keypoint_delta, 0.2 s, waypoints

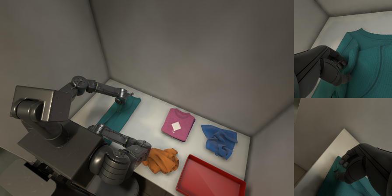R -406 1045 492, -9 100 5, -87 -10 49, 21, tips 12 23 105, 17 56 105, 3 56 105, -10 56 103, -23 58 92. L -211 1035 769, 9 99 -13, 56 -16 -81, 22, tips 12 -22 105, 18 -57 105, 4 -57 105, -11 -57 102, -24 -59 92. Base. Camera 1069, -1 78 62, 100 1 0

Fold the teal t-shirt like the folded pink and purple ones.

R499500500513499494504502500t500497500i500503500m500503500r500503500l500503500 L508500494499500499491500512t500504500i500497500m500496500r500496500l501496500 B500500500
